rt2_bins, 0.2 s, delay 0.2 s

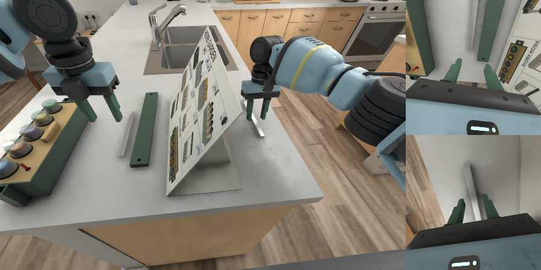R 617 -236 947, -23 0 -97, -5 100 1, 40. L 516 194 1070, 1 -1 -100, -10 -99 1, 52. Base. Head -6 47. Camera 179 -8 1342, 68 -7 -73, -10 -100 0

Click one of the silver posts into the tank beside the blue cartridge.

0 128 128 127 128 128 128 162 128 128 128 128 128 128 135 128 128 128 128 128
